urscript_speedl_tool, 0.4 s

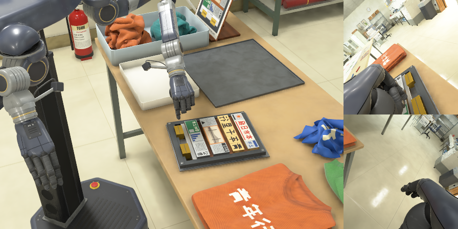R -341 797 857, 0 100 0, 52 0 -86, 96, tips 15 -12 123, 21 106 124, 4 106 125, -13 107 122, -28 104 102. L -11 968 1289, 5 97 -25, -19 26 95, 0, tips 21 -44 80, 18 -47 124, 6 -43 75, -10 -40 66, -22 -39 60. Base. Camera 1063, -2 60 80, 100 4 0

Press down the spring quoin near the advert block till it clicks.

speedl(in_tool([0.000, 0.000, 0.000, 0.00, 0.00, 0.00]), a=5) # right
rq_move(0) # right
set_thumb([0.000, 0.000, 0.000]) # right
set_index([0.000, 0.000, 0.000]) # right
set_middle([0.000, 0.000, 0.000]) # right
set_ring([0.000, 0.000, 0.000]) # right
set_little([0.000, 0.000, 0.000]) # right
speedl(in_tool([0.000, -0.002, -0.011, -0.02, 0.00, 0.00]), a=5) # left
rq_move(255) # left
set_thumb([0.000, 0.000, 0.000]) # left
set_index([0.000, 0.000, 0.000]) # left
set_middle([0.000, 0.000, 0.000]) # left
set_ring([0.000, 0.000, 0.000]) # left
set_little([0.000, 0.000, 0.000]) # left
set_base([0.000, 0.000, 0.000])
